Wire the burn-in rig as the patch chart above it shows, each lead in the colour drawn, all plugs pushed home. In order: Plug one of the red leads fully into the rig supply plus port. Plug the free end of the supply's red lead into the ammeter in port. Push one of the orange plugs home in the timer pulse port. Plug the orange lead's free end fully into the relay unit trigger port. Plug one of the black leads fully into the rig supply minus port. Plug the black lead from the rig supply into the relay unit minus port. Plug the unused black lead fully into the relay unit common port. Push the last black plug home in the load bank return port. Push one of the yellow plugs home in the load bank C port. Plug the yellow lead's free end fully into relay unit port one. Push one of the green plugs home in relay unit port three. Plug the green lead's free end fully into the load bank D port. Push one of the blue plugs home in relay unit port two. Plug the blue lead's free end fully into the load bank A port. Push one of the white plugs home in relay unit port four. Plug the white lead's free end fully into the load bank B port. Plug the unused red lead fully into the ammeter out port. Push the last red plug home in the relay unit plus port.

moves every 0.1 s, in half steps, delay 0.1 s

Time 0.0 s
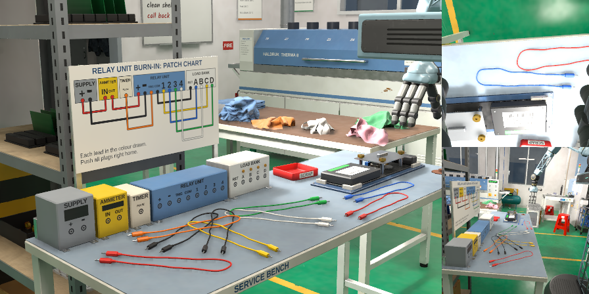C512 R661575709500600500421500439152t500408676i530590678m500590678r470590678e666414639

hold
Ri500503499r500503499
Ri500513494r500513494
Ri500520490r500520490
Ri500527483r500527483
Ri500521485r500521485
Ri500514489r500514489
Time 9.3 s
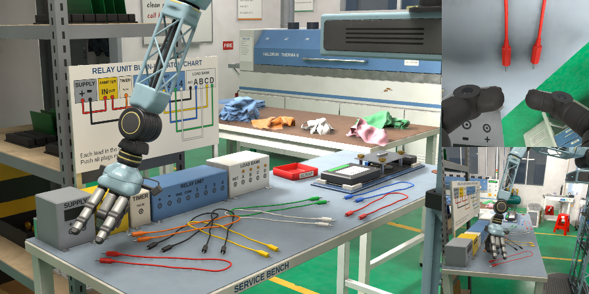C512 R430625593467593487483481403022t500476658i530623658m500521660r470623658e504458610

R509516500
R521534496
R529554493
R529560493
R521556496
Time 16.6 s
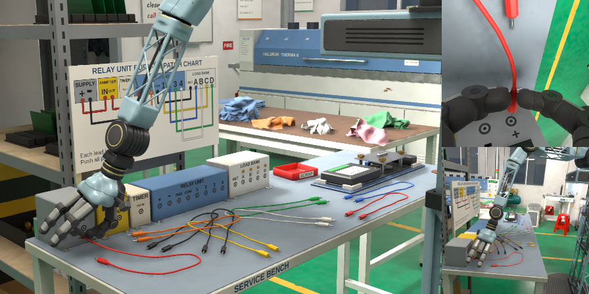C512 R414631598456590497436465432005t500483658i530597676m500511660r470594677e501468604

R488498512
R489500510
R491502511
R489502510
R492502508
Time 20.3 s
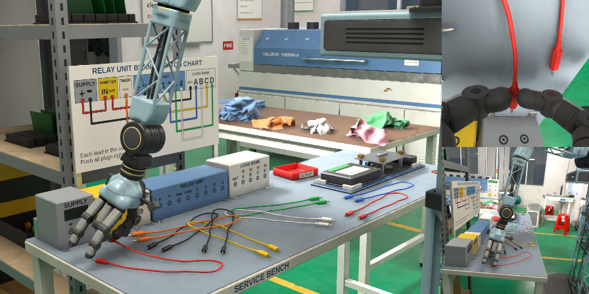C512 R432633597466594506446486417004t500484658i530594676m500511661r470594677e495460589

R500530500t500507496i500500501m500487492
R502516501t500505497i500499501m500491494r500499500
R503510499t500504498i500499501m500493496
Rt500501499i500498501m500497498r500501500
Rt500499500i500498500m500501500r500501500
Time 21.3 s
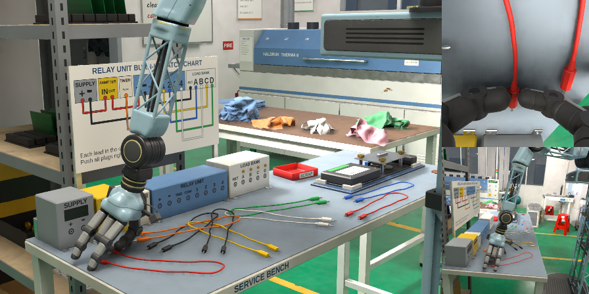C512 R433640597467594505446486417008t500482658i530598674m500513661r470595677e495466589

Rt500493500i500519489m500508499r500517491
Rt500496500r500519488
Rt500499500i500516489r500516489
R500500500502500501500i500510492r500513490
R499498502i500507494r500509493
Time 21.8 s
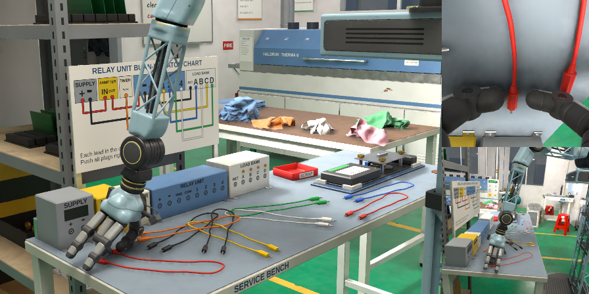C512 R433640596468595506446487417022t500476657i530619662m500521660r470617663e494467587

R502492501i500504497
R500480500r500502498
R500458500r500501499
R499442502
R500440500
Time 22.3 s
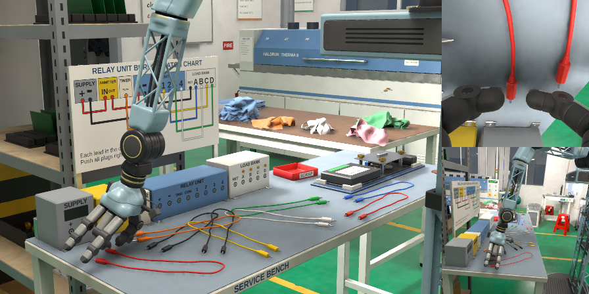C512 R432635596467594507446487416022t500476658i530625657m500522660r470624657e494463586

R502452501
R500472500
hold
hold
hold
R503514497500502500500
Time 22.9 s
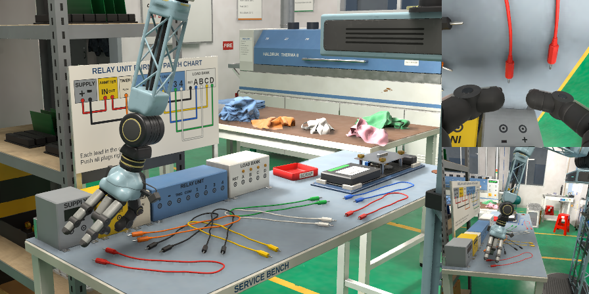C512 R433627597468594507446487417022t500476658i530624657m500522660r470625657e495453586

R506530496t500502500m500498500
R507548494500504500500t500501500m500498499e496542500
R506552496500504500500t500504498i500497502m500492496r500496503e494552499
R506548496t500502500i500500499m500498500r500500499e496548500
R503538499t500503499i500499501m500496499r500498501
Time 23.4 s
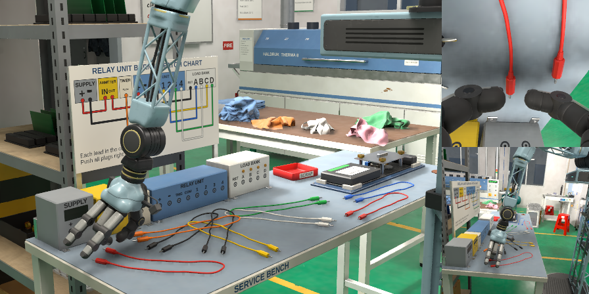C512 R434635596468594507444488418018t500478657i530623658m500519659r470624658e494461585

R501526498t500499501i500503498m500502502r500503498
R502518501t500500501r500502499
hold
hold
hold
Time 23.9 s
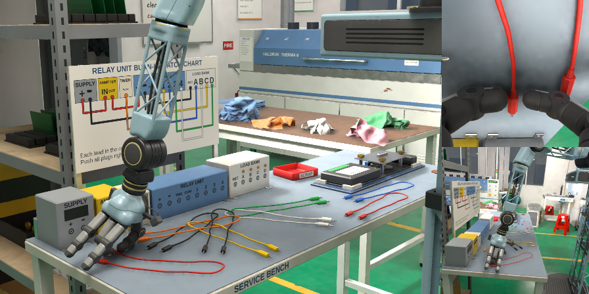C512 R434641596468594508444488418015t500480657i530625657m500518660r470625657e494467585

hold
R501502498t500500501m500499500
Rt500504501m500495500
hold
Rm500495500
Rt500503501m500495500
Rt500500501m500499500
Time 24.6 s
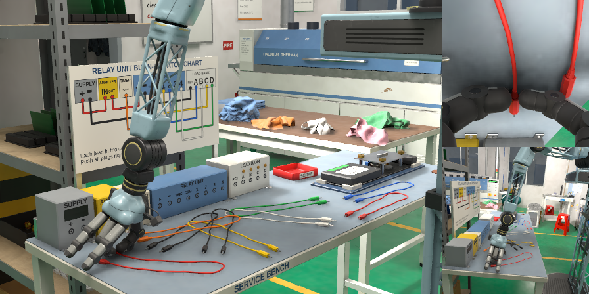C512 R434641596468594508444488418006t500484657i530625657m500513660r470625657e494467585

Rt500502499i500498502m500494497r500497502
Ri500495504r500495504
Rr500494505
Rt500503499i500497503r500494505
R503500499i500494504m500494497r500494505
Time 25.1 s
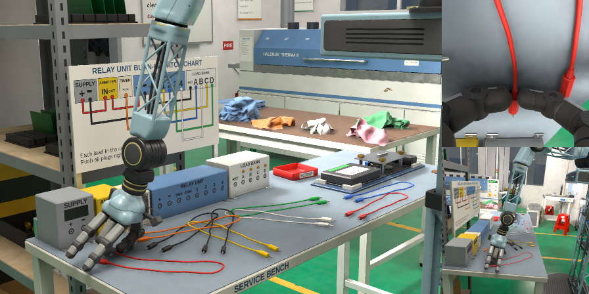C512 R434641595468594508444488418005t500484657i530620661m500512660r470619661e494467585

R503492499t500504498i500494505m500493497r500495504
R502484501497500501500i500495504r500495503
R499472502494500504500t500505497i500494504m500492496r500496503
R501464503490500507500t500506497i500494504r500493504
R500462500488500508500i500492505r500492505
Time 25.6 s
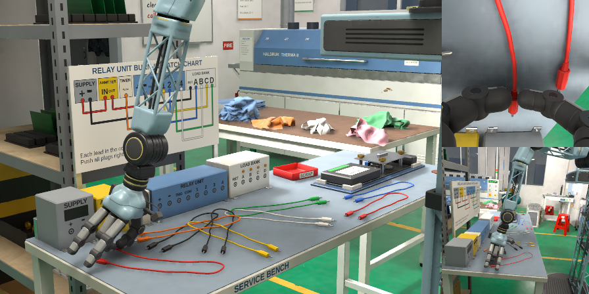C512 R434637595466594505444485418005t500484658i530612667m500512660r470612667e495464588

R499466502488500508500i500492505m500491495r500492505
R500476500i500492505r500492505
R500488500497500503500i500493504r500492504
Ri500495503m500492496
Ri500496502r500496502
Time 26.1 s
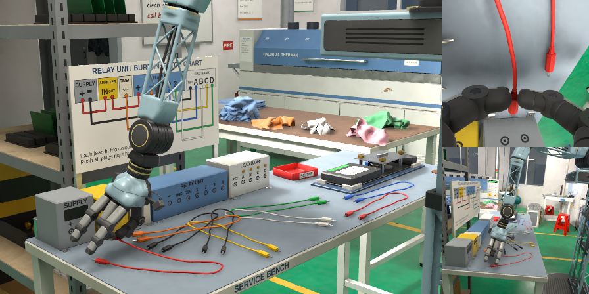C512 R434631595462593500445478419005t500484658i530601674m500512660r470599675e500459601

Rr500497501
hold
R501498498i500498501
R496492498
R486480496498504499500
R459474495493510501500
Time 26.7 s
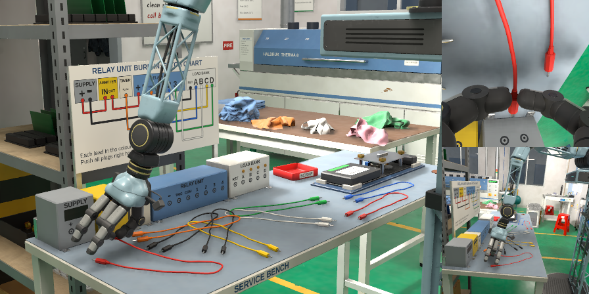C512 R434630595462593500445477419005t500484658i530597676m500512660r470595676e500458602

R423480492484518506500
R414496502482520507500
R432514516486518507500t500507496m500490495
R459520519491510505500t500508495m500488494
R480516515497506503500t500509494m500486492
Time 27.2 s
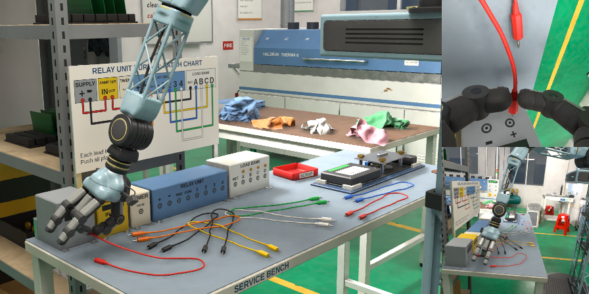C512 R418628595459591495436467430005t500484658i530597676m500512660r470595676e500463602

R491508511t500510494m500484491
Rt500507496i500499500m500489495r500499501
Rt500506496m500492496
Ri500499500
Ri500498500
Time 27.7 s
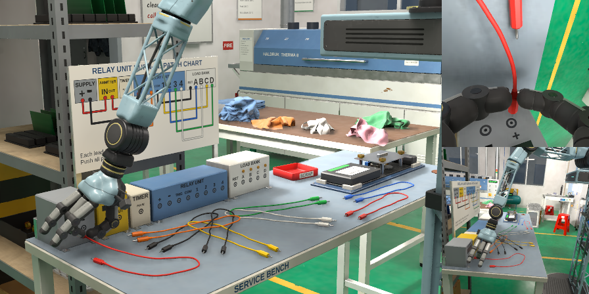C512 R415630597458590495435466432005t500484658i530596676m500512660r470594677e500467603

Ri500499500
hold
R499500502
R495500507
R489500510
R485500513
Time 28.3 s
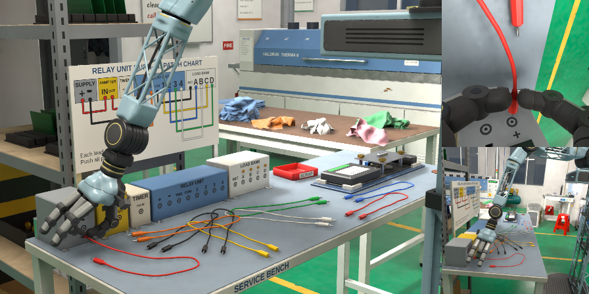C512 R414630598457590495435466432005t500484658i530594676m500512660r470594677e500467604

R488500512
R489500510
R490502509
R490502507501500503500
R492500509503500503500
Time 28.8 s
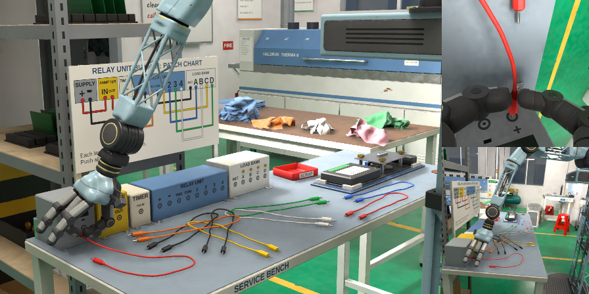C512 R411631601458590495435466432005t500484658i530594676m500512660r470594677e500469603

R493498510m500491495r500501499
R491496511t500508495m500489494
Rt500509495m500487493
Rt500510494m500485492
Rt500511493m500484490
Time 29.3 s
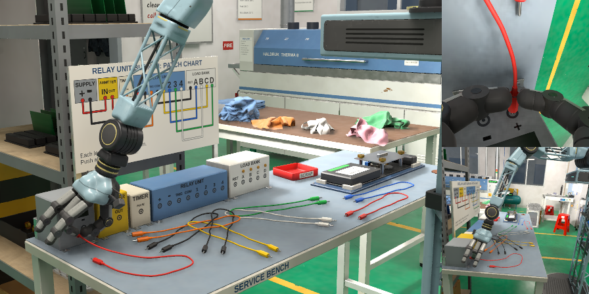C512 R410631602457590496435466432004t500484658i530594676m500512661r470595676e500470603

Rt500512493m500482489
hold
Rt500506497m500490495
R500498500t500499500m500499500
R503498499499496502500m500501500
R502498501499490502500t500499500
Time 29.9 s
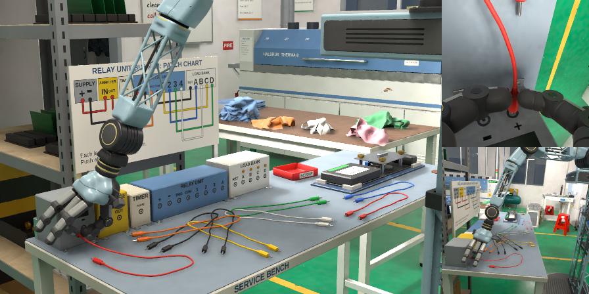C512 R410631602456590496435466432004t500484658i530594676m500512661r470595676e500470603

R502498501499486502500t500498500m500502500
R500498500498484504500t500497500i500510495m500504500r500510495
R501500498498486504500t500495500i500517491m500506500r500517491
Rt500497500i500517491r500517490
Ri500516490m500503499r500516489
